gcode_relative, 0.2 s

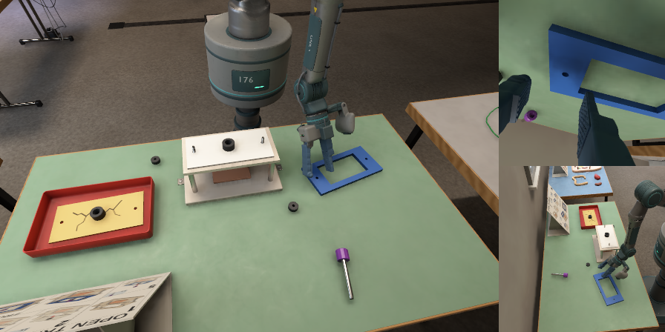R 561 214 50, 59 24 -77, -35 94 3, 62. Base. Camera 1069 -74 695, -64 5 -77, 7 100 1

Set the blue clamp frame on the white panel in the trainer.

G91 G1 X0.4 Y-1.2 Z-9.9 A0.2 B0.1 C-0.3 S62.5
